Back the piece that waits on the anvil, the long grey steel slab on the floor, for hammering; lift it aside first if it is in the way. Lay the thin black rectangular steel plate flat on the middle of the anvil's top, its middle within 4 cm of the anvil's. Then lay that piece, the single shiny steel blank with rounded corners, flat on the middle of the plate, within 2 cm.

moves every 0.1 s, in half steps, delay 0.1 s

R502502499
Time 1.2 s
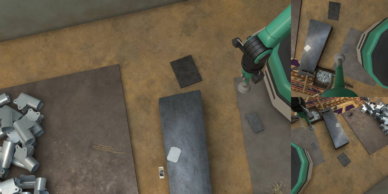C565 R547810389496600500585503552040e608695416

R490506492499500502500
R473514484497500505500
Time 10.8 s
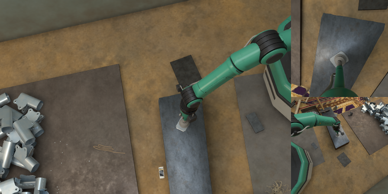C565 R490881382484599495589517543040e565772406

hold
R503492503500502500500
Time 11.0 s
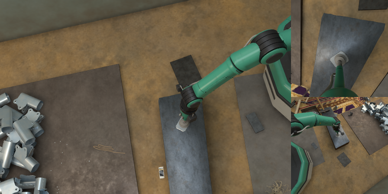C565 R490881382484599495589517543040e565771406

R505474505
R505454517498504507500
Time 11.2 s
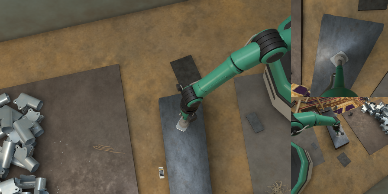C565 R490879383484599495589517542040e566769406

R503438534496506516500
R500436556493510522500
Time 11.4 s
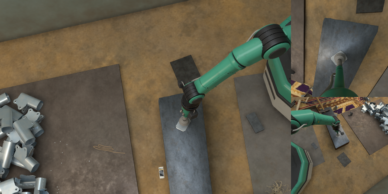C565 R490872386479597494589522540040e568760408

R500450570492512527500
R502466578493514529500
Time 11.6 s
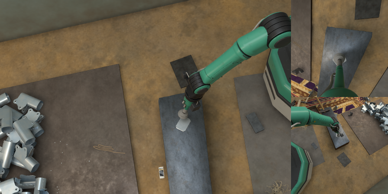C565 R490867393469595492588532535040e572752413

R502476580495514530500
R504486578495516530500
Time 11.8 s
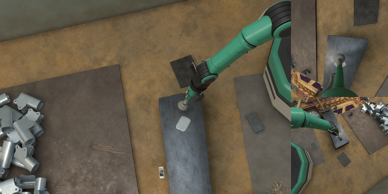C565 R491864402458591492586542530040e575746417

R505494575493516531500
R507502591497518530500
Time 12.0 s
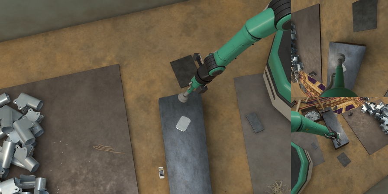C565 R491863410448585492582552524040e577743421

R510508601499520529500
R514518602500522516500
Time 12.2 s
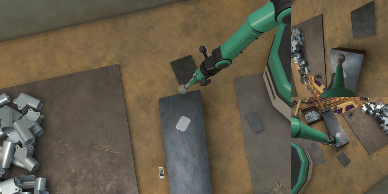C565 R492864421440580496578560518040e577743426

R516528603501522496500
R515536597500520477500
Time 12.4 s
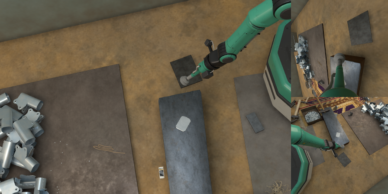C565 R494866432440580500579560512040e577744430

R515544581500518467500
R514552577499516465500
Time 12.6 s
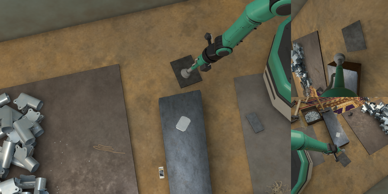C565 R495871441449586503586551506040e575746434

R513562575499516465500
R510570562497514466500
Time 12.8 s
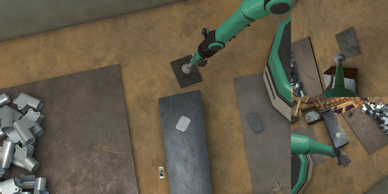C565 R497877449461592505592539501040e572751439

R501574545496510470500
R497568528496506478500
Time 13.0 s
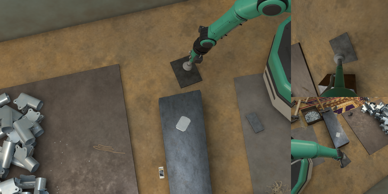C565 R497885454472596504596528496040e568759442

R496552516499502488500
R495530505501502496500
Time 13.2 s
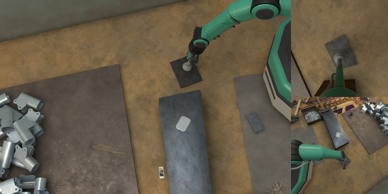C565 R496891456477597504597523495040e565766443

R496512501
hold
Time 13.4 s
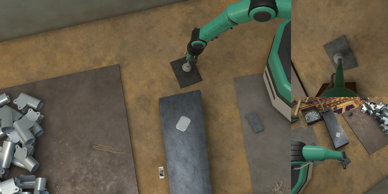C565 R496893456478597504597522495040e565767443

hold
hold
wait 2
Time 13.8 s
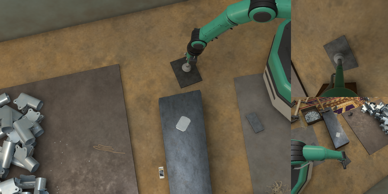C565 R496892456478597504597523495040e565767443

R502500499
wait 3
R499518498500498500500
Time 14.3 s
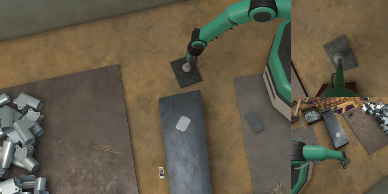C565 R496892456478597504597523495040e565767443

R497534495
R495540495
